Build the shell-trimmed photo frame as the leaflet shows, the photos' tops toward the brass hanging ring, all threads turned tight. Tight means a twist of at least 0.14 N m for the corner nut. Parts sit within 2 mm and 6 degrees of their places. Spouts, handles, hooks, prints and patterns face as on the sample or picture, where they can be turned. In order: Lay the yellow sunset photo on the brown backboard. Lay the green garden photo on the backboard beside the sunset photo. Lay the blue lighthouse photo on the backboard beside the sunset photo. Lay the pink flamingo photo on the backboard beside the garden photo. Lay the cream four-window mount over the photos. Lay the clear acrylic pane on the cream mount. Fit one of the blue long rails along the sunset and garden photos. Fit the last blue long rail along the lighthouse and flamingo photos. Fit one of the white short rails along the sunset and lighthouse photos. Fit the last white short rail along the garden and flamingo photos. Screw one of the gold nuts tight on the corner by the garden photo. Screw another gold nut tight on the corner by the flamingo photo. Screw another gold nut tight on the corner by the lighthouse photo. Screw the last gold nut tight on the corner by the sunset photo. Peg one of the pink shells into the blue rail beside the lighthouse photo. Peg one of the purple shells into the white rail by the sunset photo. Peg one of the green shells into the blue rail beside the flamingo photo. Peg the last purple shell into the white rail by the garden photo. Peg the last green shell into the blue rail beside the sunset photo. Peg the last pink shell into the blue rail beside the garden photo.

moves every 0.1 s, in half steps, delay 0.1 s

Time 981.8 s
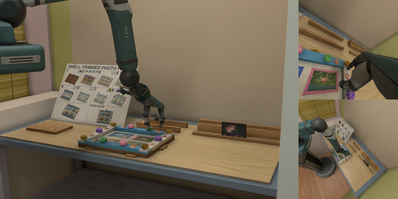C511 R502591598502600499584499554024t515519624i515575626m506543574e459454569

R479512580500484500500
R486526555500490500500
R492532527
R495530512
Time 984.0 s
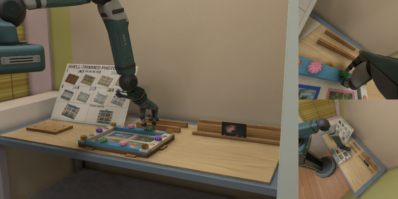C511 R498598613501600499578499563013t515526624i515564626m506544569e456461576

Ri502490497m500500497
hold
Rm500500497
R500496500
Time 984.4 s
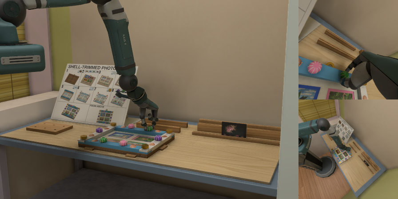C511 R498598613501600499578499563013t515526624i516564625m506544565e456461576

R500494500
R500494500m500501498
hold
hold
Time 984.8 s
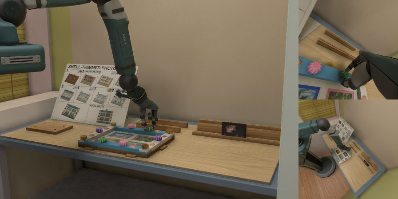C511 R498597613501600499578499563013t515526624i516564625m506544563e456461576

hold
Rt500506499i500494499m500500502
hold
Rt501506499m500500503
Rt500503499i500497499m500500501
Rt501500500i501500500m500500499
Rt500498500i500502500m500500498
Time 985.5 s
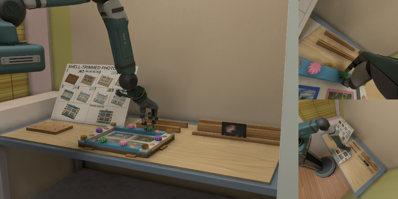C511 R498596613502600499578499563013t515526624i516564626m506544564e456460576

Rt500496500i500504500
Rt500494500i500507500m500500502
Rt500496500i500507500
Rt500499500i500504500m500500506
Rm500500506
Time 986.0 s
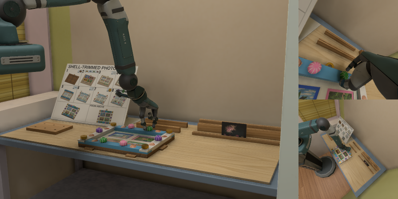C511 R498597613501600499578499563021t515521624i516570626m506544565e456460576

R501490499t500501500m500500506
R503472494501502499500m500499505
R506466470507506493500m500500502
R511474434512512484500m500500502
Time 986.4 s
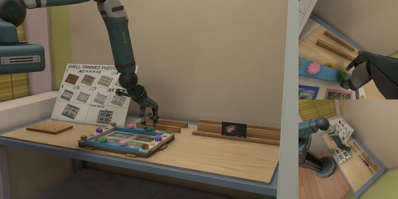C511 R499593612502600500578498562020t515522624i515572626m506543573e456457574

R518486408514518478500
R520492397514520475500
R519496396516522474500
R517496397514522472500
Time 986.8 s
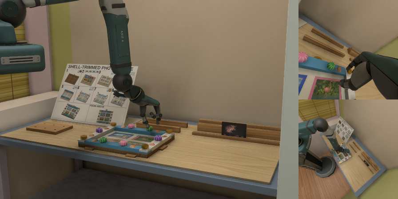C511 R503590594518598509584480551020t515522624i515572626m506544574e462458565

R518496411510518477500
R513498431508514483500
R510498456505510488500
hold
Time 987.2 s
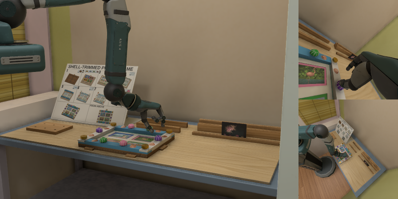C511 R506589579534593513585464538020t515522624i515572626m506544574e467462558

R501500493
hold
hold
hold
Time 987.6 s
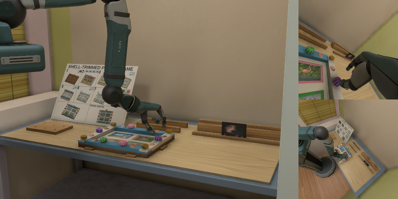C511 R506589577535593513585463537020t515522624i515572626m506544574e468463557

hold
Rt515506500i500511500m500499504
Rt540526492i501532496m498509530
Rt550546477i507557483m496552551
Rt534559461i508553476m498596530
Rt500560456i509533480m500593497
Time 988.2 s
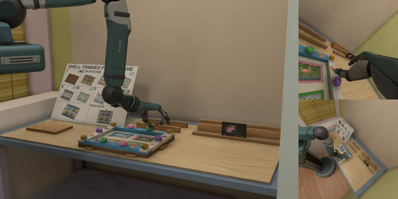C511 R506589577535593513585463537025t564555611i519618617m503573622e468462557

Rt488537471i505513489
Rt490514490i503507493
Rt497499503i498493507m500501499
Rt497486510i491463524m499463517
